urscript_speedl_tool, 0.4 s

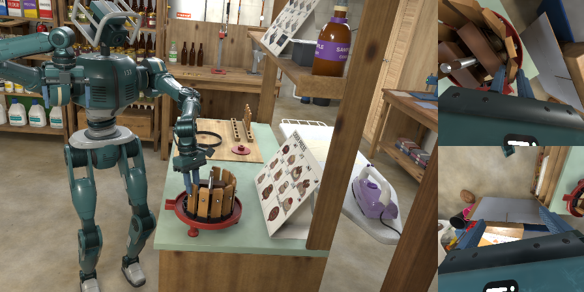R -457 389 1105, 0 100 0, 94 0 33, 110. L -31 629 1039, 18 97 -17, -68 -1 -74, 24. Base. Camera 798, 4 41 91, 100 -9 0

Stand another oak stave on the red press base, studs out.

speedl(in_tool([0.000, 0.000, 0.000, 0.00, 0.00, 0.00]), a=5) # right
rq_move(0) # right
speedl(in_tool([0.016, -0.007, -0.080, 0.00, 0.00, 0.00]), a=5) # left
rq_move(199) # left
set_base([0.000, 0.000, 0.000])
